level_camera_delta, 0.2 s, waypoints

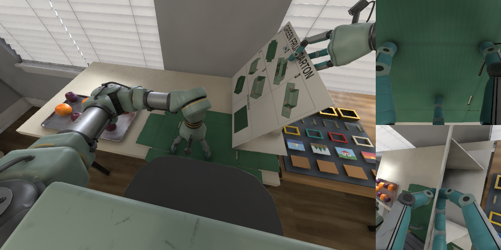R 327 228 411, -42 68 60, 63 70 -34, 0, tips 0 -9 146, 6 3 146, -4 7 145. L 17 510 273, 0 100 0, -95 0 -32, 142, tips 0 82 147, 71 -42 147, -72 -41 146. Base. Head 12 54. Camera 524, 0 81 59, 100 0 0

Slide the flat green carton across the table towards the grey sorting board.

R500499500500500500523t500522486i474485477m522483480 L498502497500500499491t500496501i498507502m502500501 E500500
